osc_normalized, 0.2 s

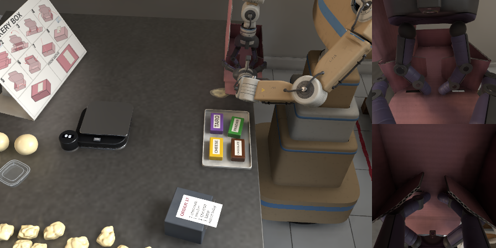R 366 43 18, 1 16 -99, -100 3 0, 12, tips 0 -14 145, 0 14 146. L 366 28 35, -1 -97 -22, -100 1 0, 126, tips 0 83 140, 0 -81 141. Base. Camera 538 1418 1114, 3 -69 -72, -100 -5 2

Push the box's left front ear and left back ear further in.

[0.002, -0.003, -0.004, 0.000, 0.000, 0.000, 0.81, 0.000, 0.006, -0.002, 0.000, -0.007, -0.005, 0.000, 0.000, 0.000, 0.000, 0.000, 0.000, -1.00, 0.000, 0.000, 0.000, 0.000, 0.000, 0.000, 0.000, 0.000, 0.000]
